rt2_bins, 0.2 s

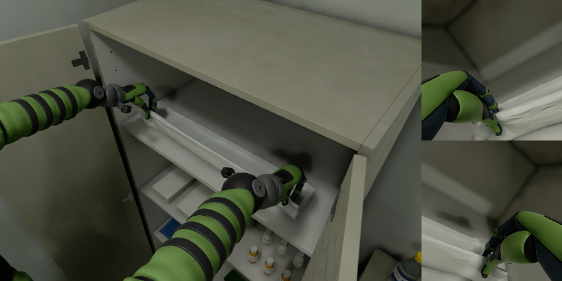R 666 -257 1304, 32 -6 -94, 93 -16 33, 4, tips 15 30 146, 24 49 145, 7 49 144. L 665 271 1305, 32 6 -94, -93 -16 -33, 3, tips 15 -33 147, 24 -51 144, 6 -51 143. Camera 209 -428 1924, 54 50 -68, 66 -75 -3

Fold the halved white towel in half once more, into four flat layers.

0 145 129 129 131 145 129 254 128 128 128 128 128 128 128 128 128 145 129 129 125 147 126 255 128 128 128 128 128 128 128 128 128
